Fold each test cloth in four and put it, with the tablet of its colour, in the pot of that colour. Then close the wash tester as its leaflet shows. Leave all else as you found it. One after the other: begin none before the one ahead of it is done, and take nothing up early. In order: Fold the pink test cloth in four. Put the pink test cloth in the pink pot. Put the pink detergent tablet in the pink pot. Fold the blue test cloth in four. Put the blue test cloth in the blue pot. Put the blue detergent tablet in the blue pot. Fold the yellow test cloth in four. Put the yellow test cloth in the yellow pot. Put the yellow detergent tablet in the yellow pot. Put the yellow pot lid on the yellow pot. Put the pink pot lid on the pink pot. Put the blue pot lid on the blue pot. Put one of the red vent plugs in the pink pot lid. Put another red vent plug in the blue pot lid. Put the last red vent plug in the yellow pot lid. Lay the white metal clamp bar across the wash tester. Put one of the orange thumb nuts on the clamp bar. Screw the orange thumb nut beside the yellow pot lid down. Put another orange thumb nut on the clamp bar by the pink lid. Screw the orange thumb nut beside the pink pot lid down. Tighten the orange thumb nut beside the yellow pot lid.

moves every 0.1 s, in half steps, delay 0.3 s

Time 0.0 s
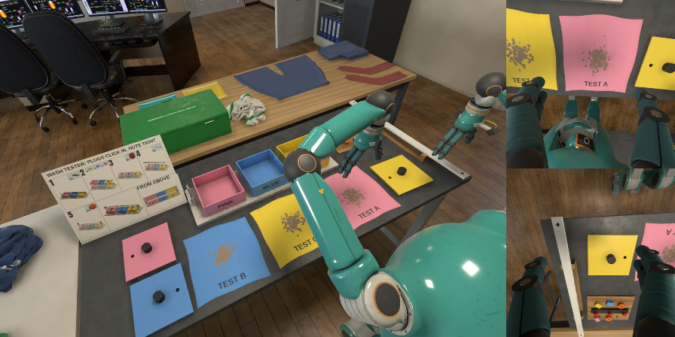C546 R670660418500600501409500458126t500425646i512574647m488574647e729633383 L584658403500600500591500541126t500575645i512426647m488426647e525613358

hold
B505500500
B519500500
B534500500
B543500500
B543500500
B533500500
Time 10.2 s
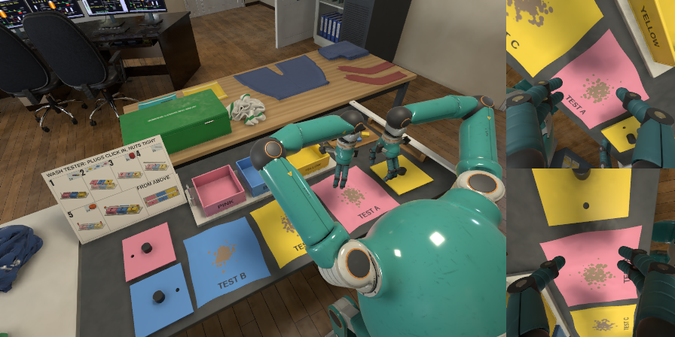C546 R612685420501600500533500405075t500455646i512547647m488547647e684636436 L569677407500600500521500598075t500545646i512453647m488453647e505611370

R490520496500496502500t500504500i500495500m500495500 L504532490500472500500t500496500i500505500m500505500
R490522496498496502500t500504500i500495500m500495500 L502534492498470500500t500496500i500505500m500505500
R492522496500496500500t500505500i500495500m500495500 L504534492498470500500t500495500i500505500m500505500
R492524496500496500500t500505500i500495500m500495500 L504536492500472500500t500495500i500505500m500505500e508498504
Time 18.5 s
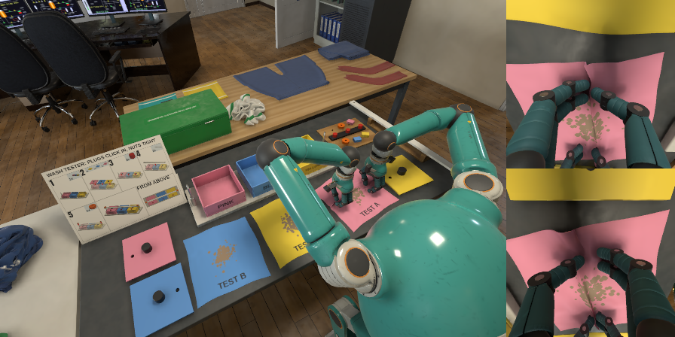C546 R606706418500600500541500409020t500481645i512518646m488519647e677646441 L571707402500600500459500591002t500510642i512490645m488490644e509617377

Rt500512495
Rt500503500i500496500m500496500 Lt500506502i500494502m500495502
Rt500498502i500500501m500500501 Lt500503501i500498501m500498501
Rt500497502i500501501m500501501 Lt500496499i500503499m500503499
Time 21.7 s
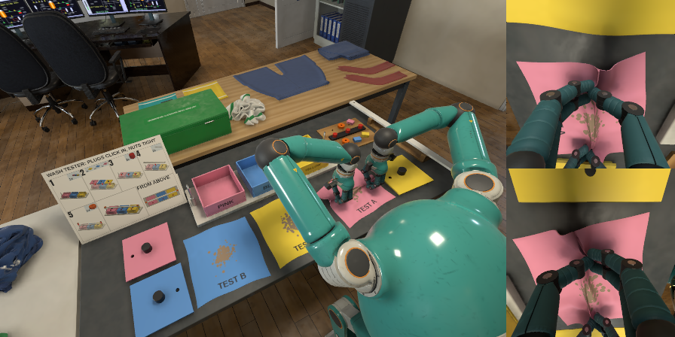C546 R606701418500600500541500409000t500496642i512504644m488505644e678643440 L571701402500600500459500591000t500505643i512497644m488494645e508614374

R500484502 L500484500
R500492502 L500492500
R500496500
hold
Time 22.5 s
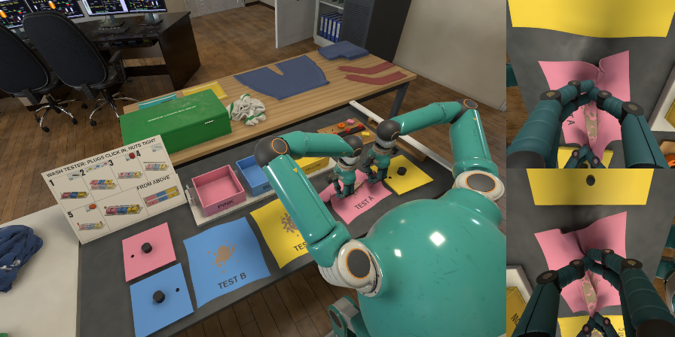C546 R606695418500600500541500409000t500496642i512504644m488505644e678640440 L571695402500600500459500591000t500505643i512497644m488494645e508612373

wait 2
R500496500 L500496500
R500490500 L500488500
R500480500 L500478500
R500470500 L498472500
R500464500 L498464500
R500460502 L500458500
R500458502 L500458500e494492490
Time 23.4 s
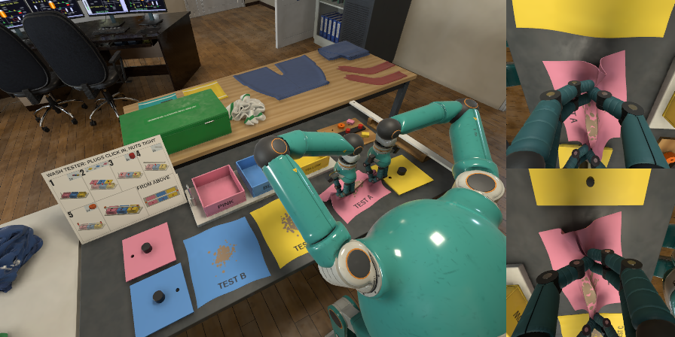C546 R606692418500600500541500409000t500496642i512504644m488505644e678639439 L571692402500600500459500591000t500505643i512497644m488494645e507610371

R500458500 L500458500e490502494
R500462500 L500462500e492500494
R500468500 L500468500
R500476500 L500478500
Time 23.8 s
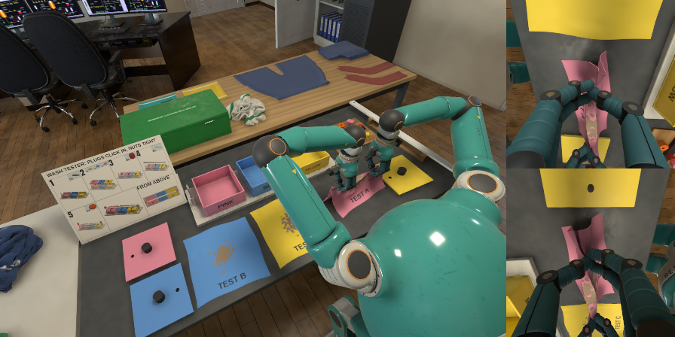C546 R606683418500600500541500409000t500496642i512504644m488505644e677635438 L571683402500600500459500591000t500505643i512497644m488494645e506609369

R500486500 L500488500
R500494502 L500494500
hold
R500500500
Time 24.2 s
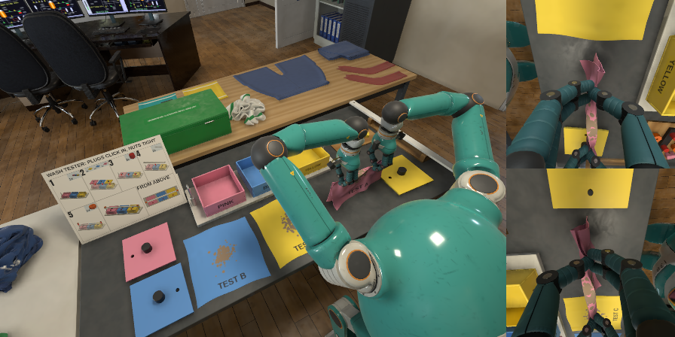C546 R606676418500600500541500409000t500496642i512504644m488505644e677633438 L571677402500600500459500591000t500505643i512497644m488494645e506608368

hold
hold
hold
hold
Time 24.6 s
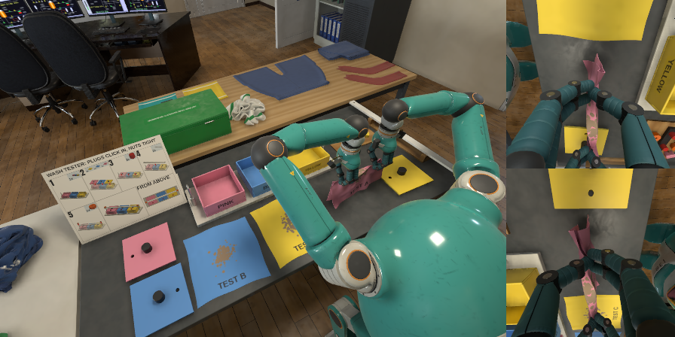C546 R606676418500600500541500409000t500496642i512504644m488505644e677633438 L571676402500600500459500591000t500505643i512497644m488494645e506608368

hold
hold
hold
hold
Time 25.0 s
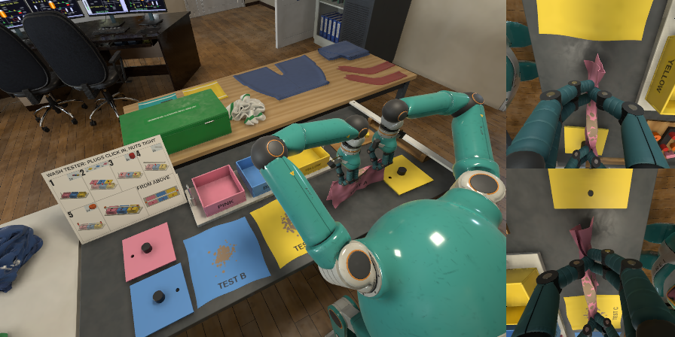C546 R606676418501600500541500409000t500496642i512504644m488505644e677633438 L571676402500600500459500591000t500505643i512497644m488494645e506608368

hold
hold
hold
hold
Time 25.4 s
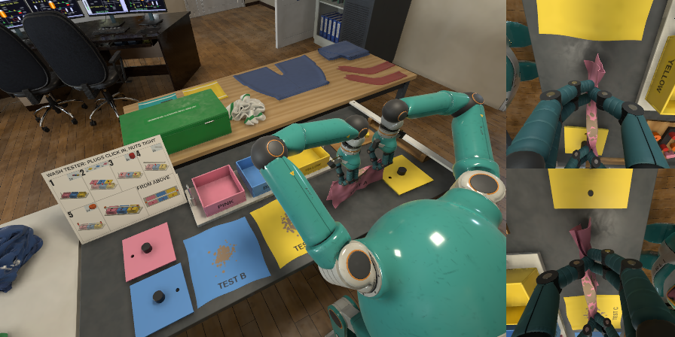C546 R606676418501600500541500409000t500496642i512504644m488505644e677633438 L571676402500600500459500591000t500505643i512497644m488494645e506608368

hold
hold
R498502502 L498500504
R498504506e500496498 L496502508
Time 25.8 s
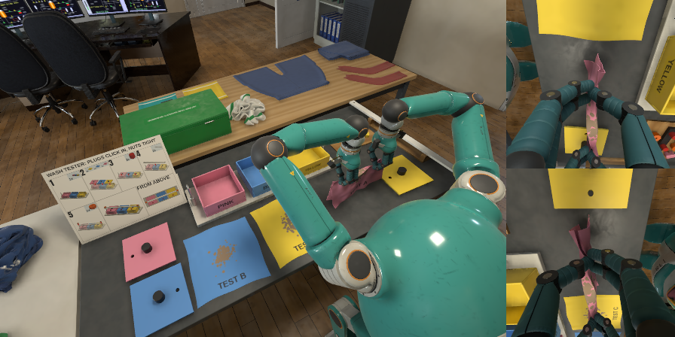C546 R606676418501600500541500409000t500496642i512504644m488505644e677633438 L571676402500600500459500591000t500505643i512497644m488494645e506608368

R495506514 L493506512
R493508518 L491510516
R491512522 L491512522
R489516523 L491514524
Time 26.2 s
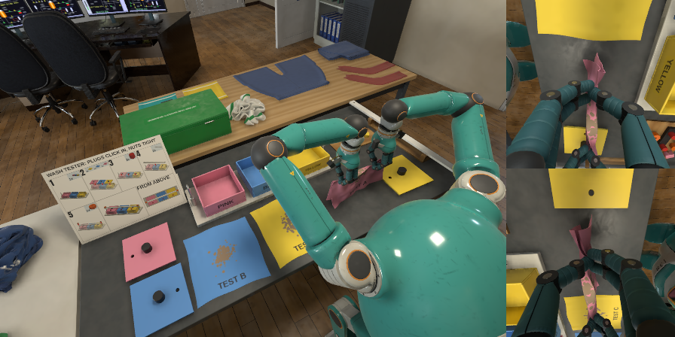C546 R606677419501600500541500409000t500496642i512504644m488505644e677633438 L571677403500600500459500591000t500505643i512497644m488494645e506608368

R489518522 L489518522
R491518522 L489520522
R491520520 L491520520
R491522520 L493520520
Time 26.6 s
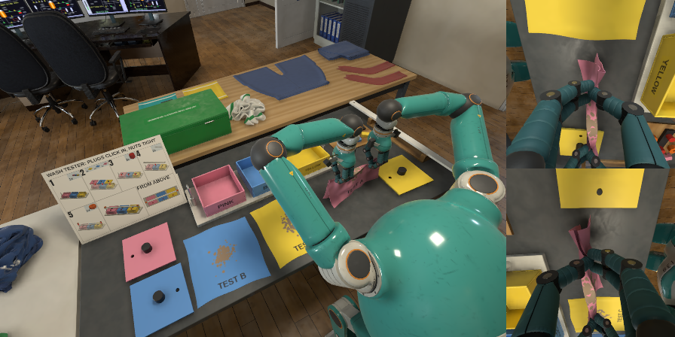C546 R604679423501600500541500409000t500496642i512504644m488505644e676635439 L569680407500600500459500591000t500505643i512497644m488494645e505611370

R491522520 L491522520
R493524518 L491524518
R493524518 L491524518
R493524518 L491524518
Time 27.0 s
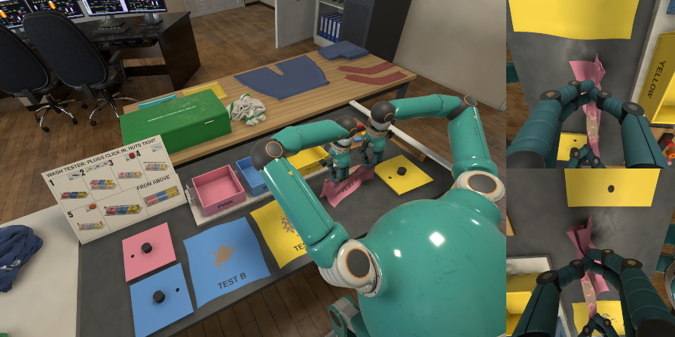C546 R602684428501600500541500409000t500496642i512504644m488505644e674638440 L567684412500600500459500591000t500505643i512497644m488494645e505614372

R491524518 L491524518
R491524518 L493524518
R493524518 L493524518
R493524518 L491522518
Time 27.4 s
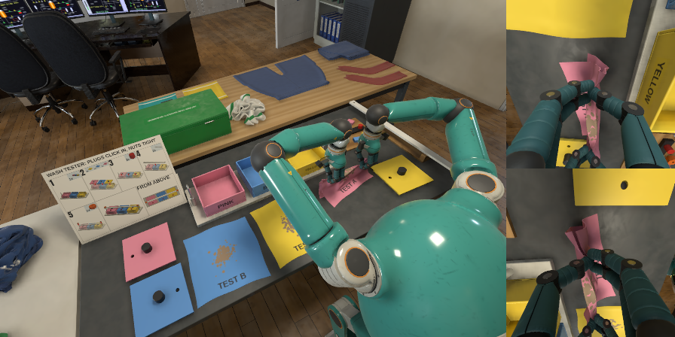C546 R600689432501600500541500409000t500496642i512504644m488505644e673641441 L565689416500600500459500591000t500505643i512497644m488494645e505618374

R493524518e496504502 L491524518
R493524518 L491524518
R493522516 L493524518
R493524516 L493524516
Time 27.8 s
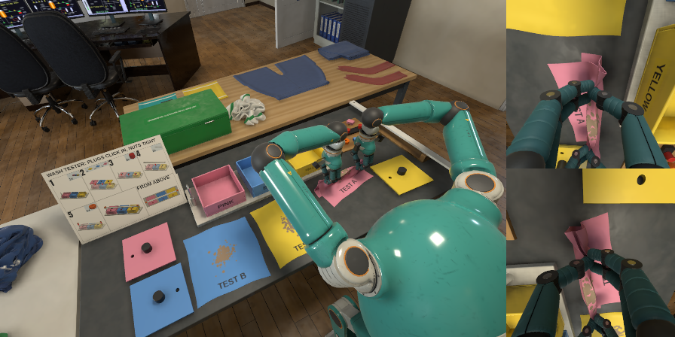C546 R598694436501600500541499409000t500496642i512504644m488505644e672643442 L563694420500600500459500591000t500505643i512497644m488494645e505621376

R491522520 L491522518
R491522518 L491522518
R493520516 L491520516
R495518514 L493516516
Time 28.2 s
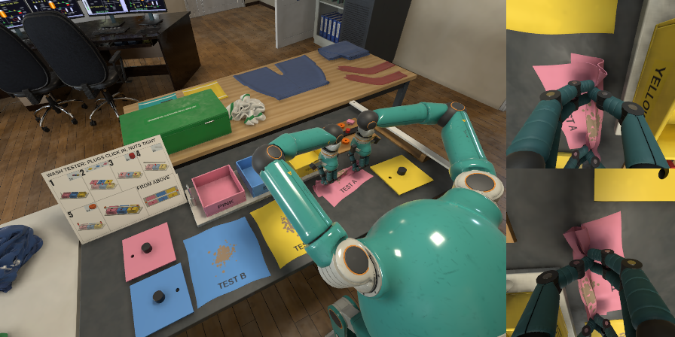C546 R597699440501600500541499409000t500496642i512504644m488505644e671645442 L561700424500600500459500591000t500505643i512497644m488494645e505624378

R495512512 L496512510
R498506508 L498508506
R498504502
R500502500
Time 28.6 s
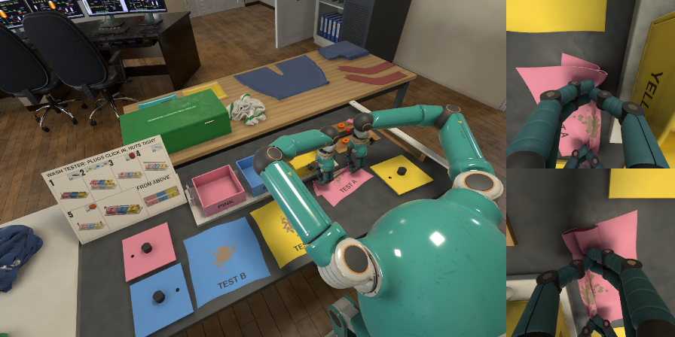C546 R595703443501600500541499409000t500496641i512504644m488505644e670648443 L560704427500600500459500591000t500505643i512497644m488494645e506627380

hold
hold
Rt500526482 Li500521487
Rt500517489i500487492m500485492 Lt500481487i500513492m500516491
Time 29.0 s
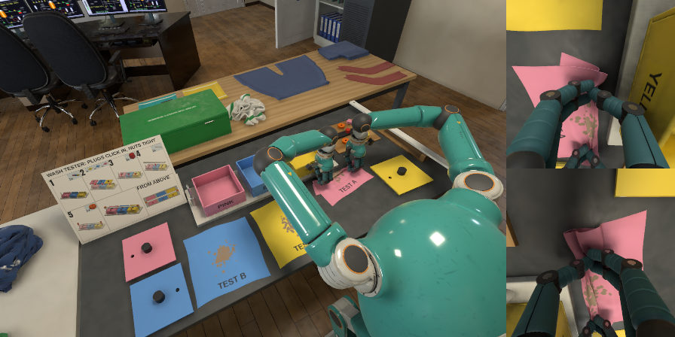C546 R595704444500600500541500409000t500496642i512504644m488505644e670648443 L560704428500600500459500591000t500505643i512497644m488494645e506627380

Rt500499499i500503499m500501499 Lt500499498i500497500m500500499
Rt500486503i500514502m500512502 Lt500514502i500485502m500489501
Rt500483504i500516503m500514502 Lt500516503i500483503m500487502
Rt500484504i500514503m500513503 Lt500516503i500485502m500488502
Rt500494502i500506502m500506502 Li500494501m500494501
Rm500502501 L498498506t500507501
Rt500501500i500499500 Li500501500m500500501
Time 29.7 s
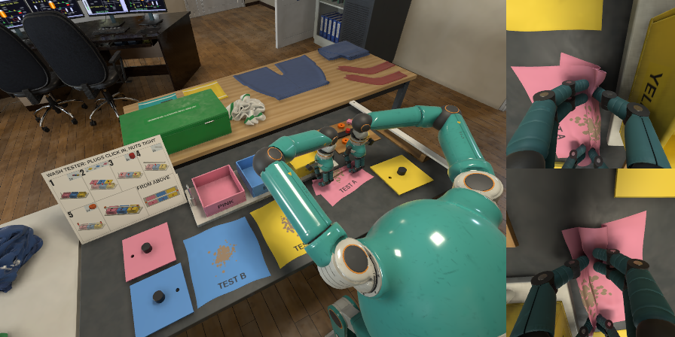C546 R595704443500600500541500409017t500483645i512516646m488516646e670648443 L560705427500600499459500591014t500516645i512484646m488484646e506627380

R500496502 L498492508t500505501
R500490502t500499500i500500499 L498486506t500506501i500500501m500499500
R500480500t500499500 L498476506i500499500m500500499
R500472498 L498466504
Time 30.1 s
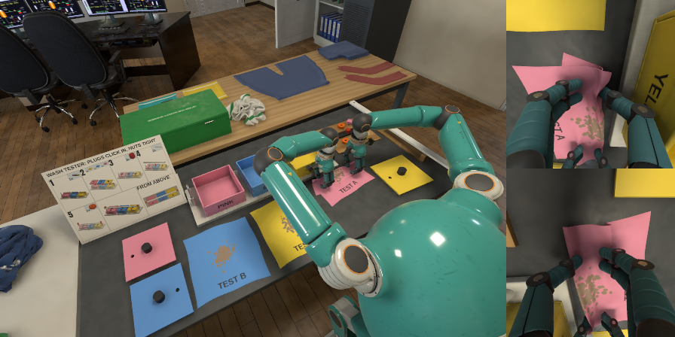C546 R595704443500600500541500409023t500480646i512520647m488519647e670648443 L560704427500600500459500591022t500520645i512481646m488480647e506627380

R500464496 L500460502e502476490
R502460492 L500456498t500504500
R504460490 L502456492
R505460486 L507458486t500497499
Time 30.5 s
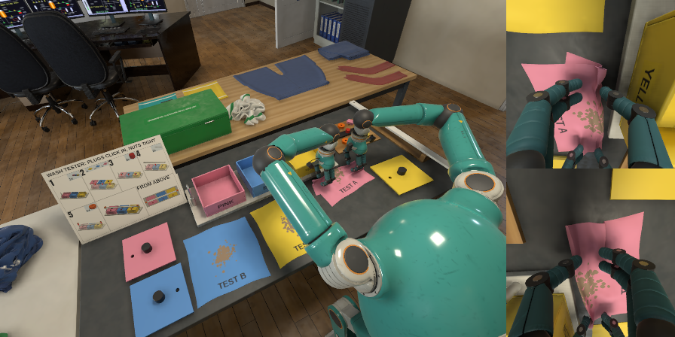C546 R595698443500600500541500409024t500479646i512520646m488519647e670645443 L560698427500600500459500591025t500523646i512480647m488481646e506624378

R507464484 L509464484
R507470484 L507470486t500496499
R504478490 L504480490t500498500
R502488494 L502488494
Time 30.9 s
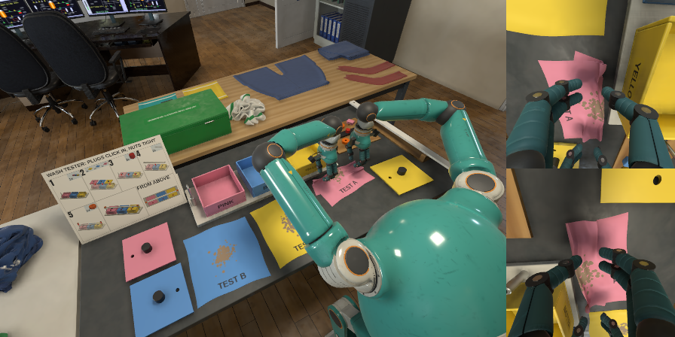C546 R596689440500600500541500409024t500479646i512520646m488519647e670642442 L561690424500600500459500591026t500523646i512480646m488481646e506619376

R502496496 L502494496
hold
R500500500
hold
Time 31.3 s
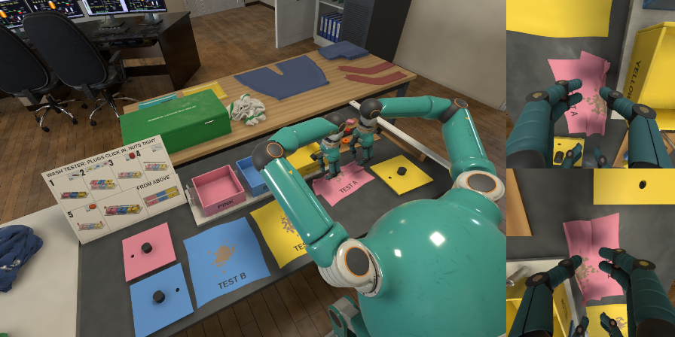C546 R597686438500600500541500409024t500479646i512520646m488519647e671640441 L562686422500600500459500591024t500521645i512480646m488481646e506618375

hold
R506502498500498500500e508492496 L500502494500498500500
R512506495t500501500m500499500 L503506486500496500500t500499500m500499500
R522512491500496500500m500500499 L505510474500494500500t500496499i500503500m500502500
R533518490500492500500i500501501m500499500 L508518464500492500500t500499500i500502500m500501500
R537524488500490500500t500504499i500498500m500497499 L510526458500488500500t500494498i500504499m500504499
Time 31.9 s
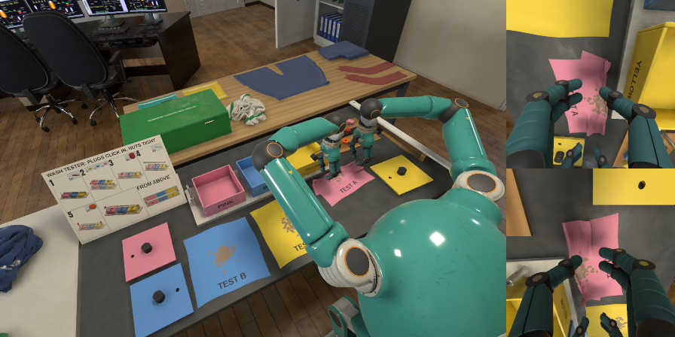C546 R598686438500600500542500409024t500479646i512520646m488519647e672639441 L562687421500600500458500591024t500521645i512480646m488481646e505617374

R537532486500490500500t500501500i500498500m500499500 L510532456500488500500t500500501i500501500m500501500
R533538486500492500500t500505499i500496499m500497499 L510536460500488500500t500497499i500503499m500502499e496498496
R527538489500494500500t500499500i500499500m500501500 L510540466500488500500t500502501i500499501m500499501
R520538493500496500500 L507540474
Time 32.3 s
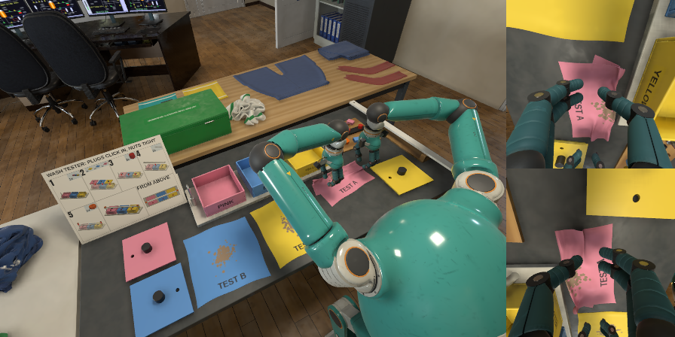C546 R605691436500600500547500412021t500481645i512520647m488518646e680641439 L564691414500600500452500587017t500517644i512483646m488483646e503617373

R514536495 L505538482500496498500
R508528494 L503528488
R502518496 L502516494
L500508498
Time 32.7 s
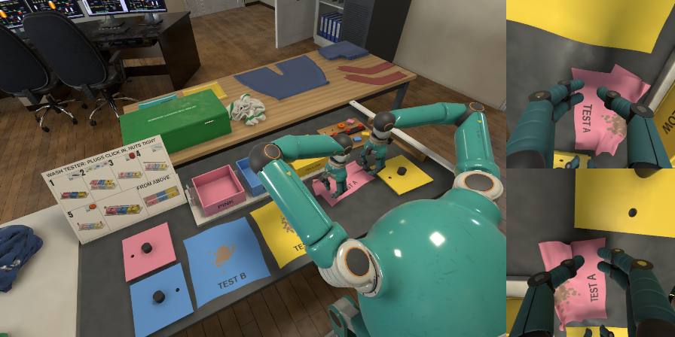C546 R610699434500600500551500414020t500481645i512518646m488518646e685644437 L566700407500600500446500584019t500518645i512482647m488482646e503619373

hold
L500500500
hold
R500502500
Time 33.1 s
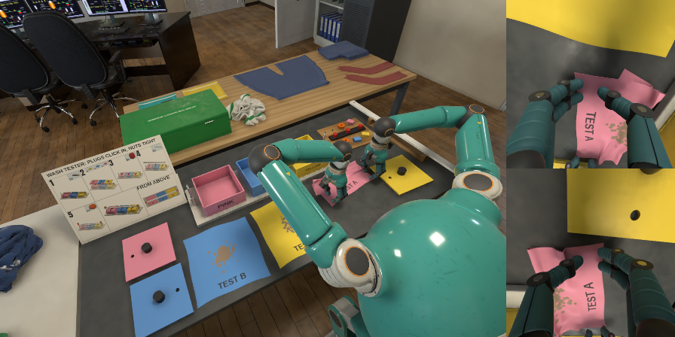C546 R611703433500600500550500414021t500480645i512518646m488518646e685645437 L566703406500600500445500584019t500519645i512482647m488482647e503620374

R500508502 L500506500
R500512502 L500514500
R500514502 L500516500
R500516502 L500514500
hold
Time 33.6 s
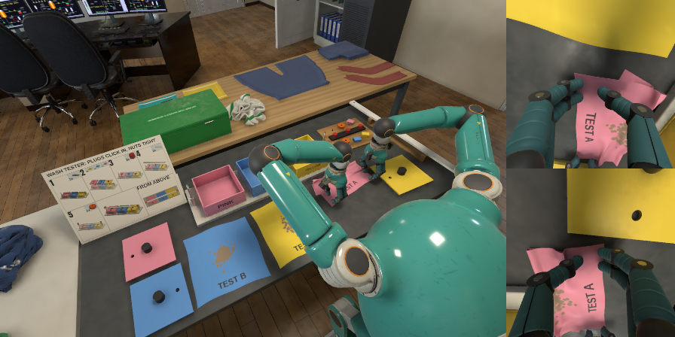C546 R611704433500600500550500414021t500480645i512518646m488518646e685646438 L566705406500600500445500584019t500519645i512482647m488482647e503620374

L500504500
Rt500506499i500495499m500495499 Lt500499500i500501500
Rt500515494i500487496m500488496 Lt500494498i500504499m500504499
Rt500524488i500480492m500480492 Lt500490496i500508497m500508497
Rt500519490 Lt500488495i500509497m500510497
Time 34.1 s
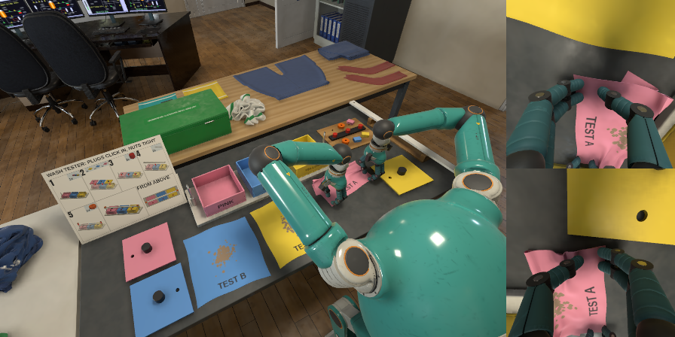C546 R611705434500600501550501414020t500481645i512518646m488518646e685647438 L566706406501600501445500584019t500519645i512483647m488482646e503621375

Rt500507498i500493498m500493498 Lt500493498i500506499m500506499
Rt500501501i500498500m500498500 Lt500499500i500501500m500501500
Rt500500502i500499501m500499501 Lt500501502i500500501m500500501
Rt500495503i500503501m500502501 Lt500502502m500499501
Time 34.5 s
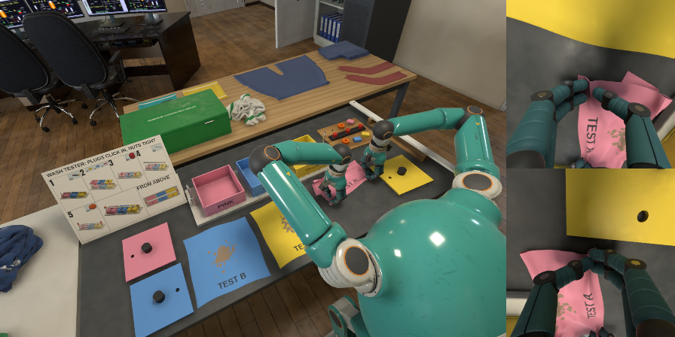C546 R611706433500600500550500414000t500496639i512506643m488507642e685647438 L566706406500600500445500584001t500508641i512490644m488490644e503621375

Rt500492504i500506502m500505502 Li500499501m500499501
Rt500491504i500506502m500506502 Lt500503501i500498501m500498501
Rt500494503i500504502m500504502 Lt500505502i500497502m500497502
Rt500499501i500500501m500500501 Lt500505503i500497502m500497502
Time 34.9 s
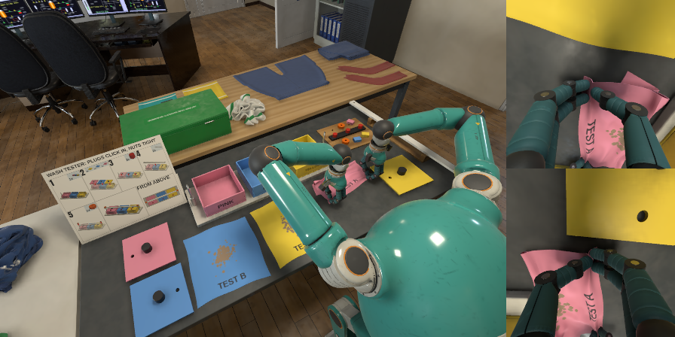C546 R611706433500600500550500414000t500492642i512509644m488509644e685647438 L566706406500600501445500584001t500509643i512491645m488490645e503621375

Rt500507497i500494498m500494498 Lt500505503i500497502m500497502
Rt500513495i500489496m500490496 Li500497502
Rt500517491i500486494m500486494 Lt500498499i500502499m500502499
Rt500513494 Lt500490496i500508497m500508497
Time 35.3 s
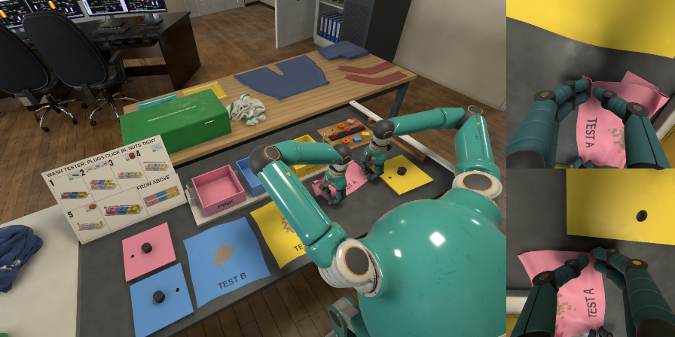C546 R611706433500600500551500414003t500490643i512510646m488510645e685647438 L566706406500600501445500584007t500513645i512488646m488488646e503621375

Rt500516491i500487494m500487494 Lt500483492i500513494m500514494
Lt500478488i500517492m500517492
Rt500514492 Lt500482490
Rt500523485i500480490m500480490 Lt500475483i500520489m500521488
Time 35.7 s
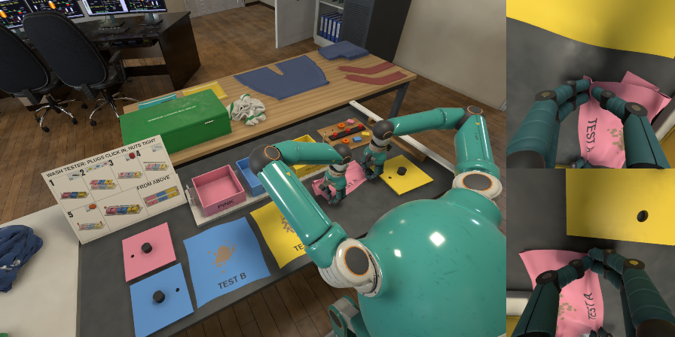C546 R611706433500600500550500414000t500496642i512506644m488507644e685647438 L566706406500600501445500584000t500507643i512493645m488493645e503621375

Rt500525482i500478488m500478488 Lt500473481i500522488m500524487
Rt500526482i500477488m500478488 Lt500472480
Rt500526481i500478487m500478487 Li500522488m500524487
Ri500478487
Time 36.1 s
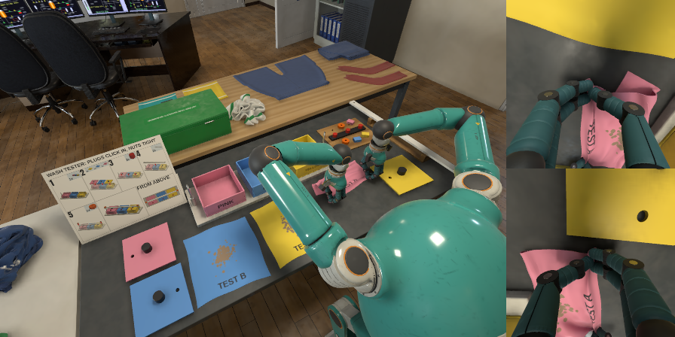C546 R611706433500600500551500414000t500496642i512505644m488506644e685647438 L566706406500600501445500584000t500505642i512496644m488494644e503621375

Li500522487
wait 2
R500498500 L498498500
R500492500 L498492502
R498484502 L500484502
R498478502 L500476502
R500472502 L498472504
R500468502 L498470504
R498470502 L498470504e504484492
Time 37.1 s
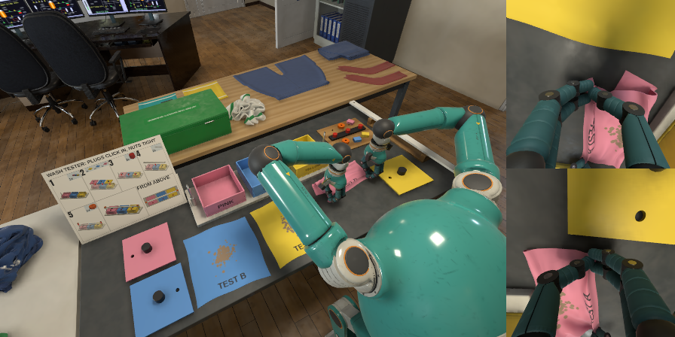C546 R611703434500600500551500414000t500497642i512505644m488506644e685646438 L566704406500600500445500584000t500505642i512496644m488494644e503620374

R498474502 L500472504e504482492
R500480502 L500480502
R500488500 L500488502
R500494500
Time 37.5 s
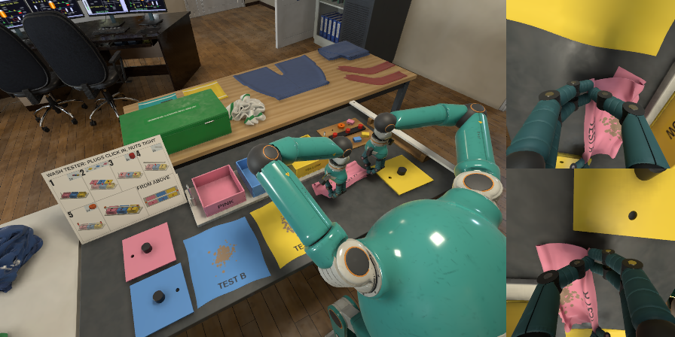C546 R610697434500600500551500414000t500497642i512505644m488506644e685643437 L565697407500600501445500584000t500505642i512496644m488494644e503616372

L500498500
hold
hold
R498500504 L498500504
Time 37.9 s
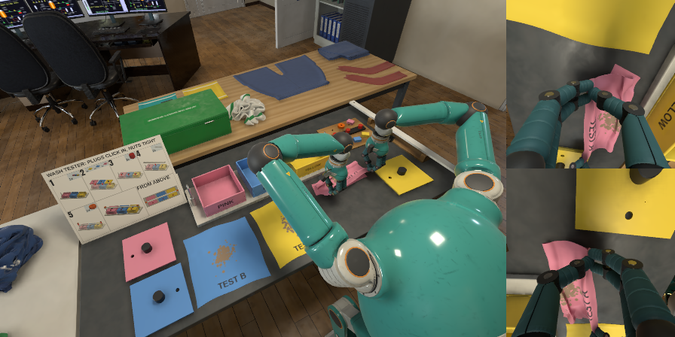C546 R610695434500600500551500414000t500497642i512505644m488506644e685642437 L565695407500600501445500584000t500505642i512496644m488494644e503616372

R496498508 L496498508
R491498512 L489496514
R487496517 L485494519
R485492523e482494505 L483494525
R485492525e482494505 L481494527
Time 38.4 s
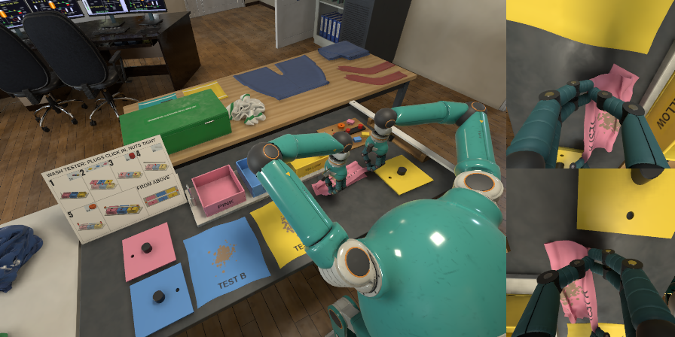C546 R610694435500600500550500414000t500497642i512505644m488506644e684643438 L565695408500600500445500584000t500505642i512496644m488494644e502616371

R483492525e480500507 L481492529
R483492525e480502507 L481492529
R485494523e482498505 L483492527500500502500
R487494519 L485492523
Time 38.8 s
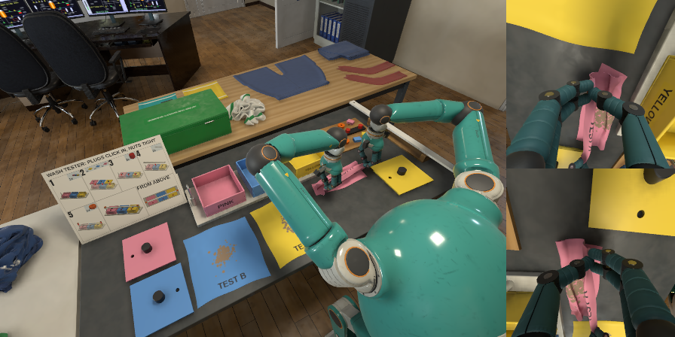C546 R606693440500600500551500414000t500497642i512505644m488506644e680642439 L561693414501600500445500584000t500505642i512496644m488494644e501617371

R491494514 L491494516
R496498508 L494498508
R498500504 L496500504
R498500502
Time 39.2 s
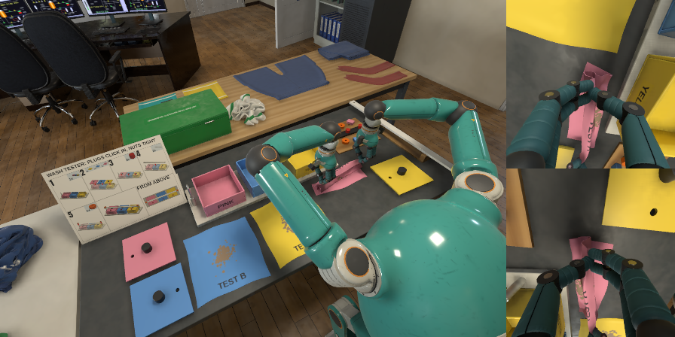C546 R603691445500600500550500414000t500497642i512505644m488506644e677642440 L557691419500600500445500584000t500505642i512496644m488494644e501618372

L500500500
hold
hold
hold
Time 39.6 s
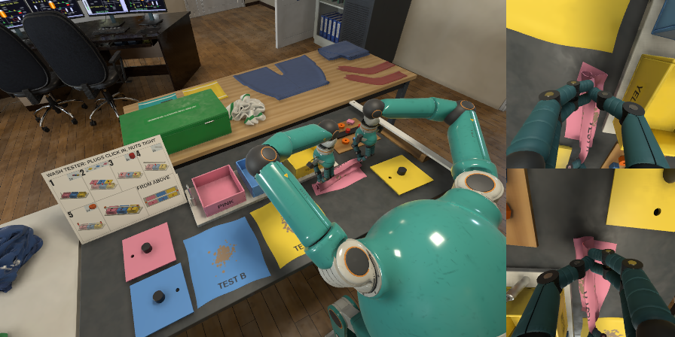C546 R603691446500600500551500414000t500497642i512505644m488506644e677642440 L557691420500600500445500584000t500505642i512496644m488494644e501619372

R500494500 L500494500
R500486498 L500486500
R500474496 L500476500500502500500
R500464496500502500500 L500466498500504500500
R502456492 L500456496500504500500
R502452490500502500500 L502452494500506500500
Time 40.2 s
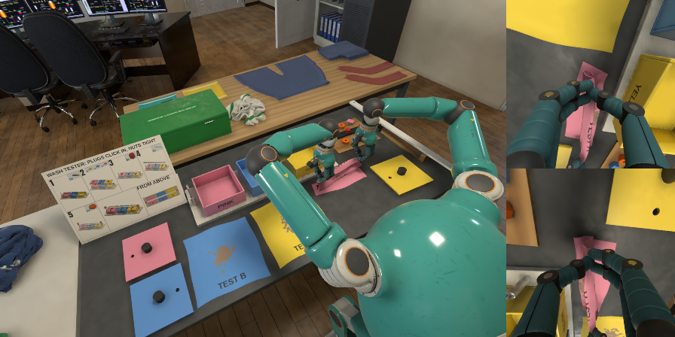C546 R603689445500600500551500414000t500497642i512505644m488506644e676641440 L557689420500600500445500584000t500505642i512496644m488494644e501617371

R505450488500504500500 L504452492500506500500
R505450486 L504452492498506500500e507474486
R505450486498502500500 L504452490e505476486
R505452484498502498500 L505452488500504500500e503480486
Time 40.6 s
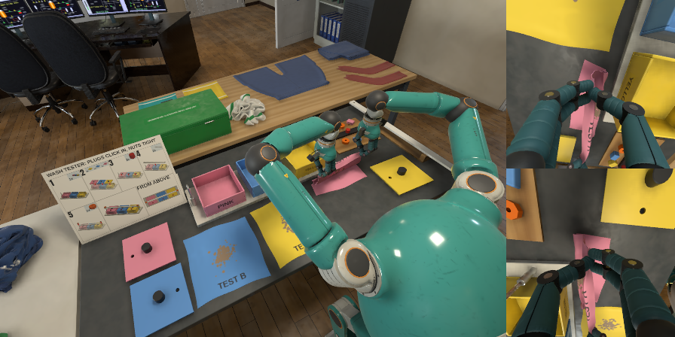C546 R603679443500600501549500413000t500497642i512505644m488506644e676637439 L557680419500600501449499586000t500505642i512496644m488494644e502614369

R507452482500504498500 L505452486500504500500
R507450478e504472490 L505450484500504500500
R509450476500502500500e507464486 L509450480e500488490
R511452475e509464484 L511452477500502500500e498498496
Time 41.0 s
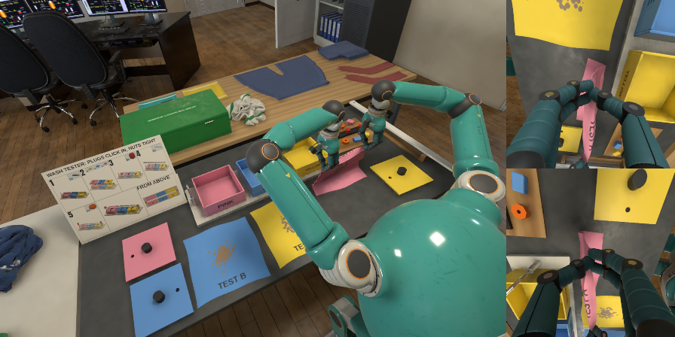C546 R605668440501600500547500412000t500497642i512505644m488506644e676632438 L558669417500600500452500588000t500505642i512496644m488494644e503609366

R513456473500502500500e509470484 L511458475498504500500
R513462471 L511462475498504500500
R514466467498502500500 L513466473500504500500
R514472465498504500500 L514470469
